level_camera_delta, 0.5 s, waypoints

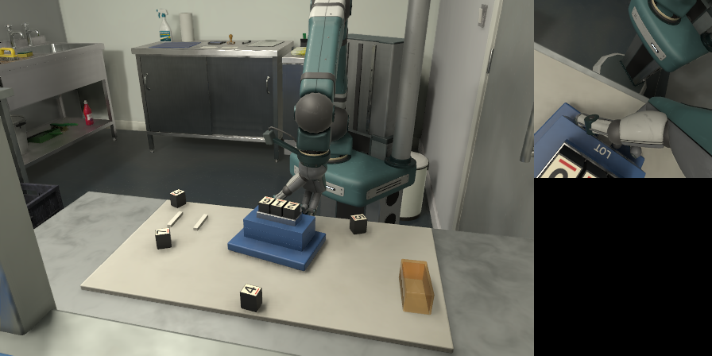R 58 454 772, -32 84 -44, 45 54 71, 0, tips 82 28 107, 20 43 117, 6 33 87. Base. Camera 1321, -1 41 91, 100 2 0

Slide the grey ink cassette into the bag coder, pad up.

R499500498501499500513t507482494i501500502m500500500 B500500500
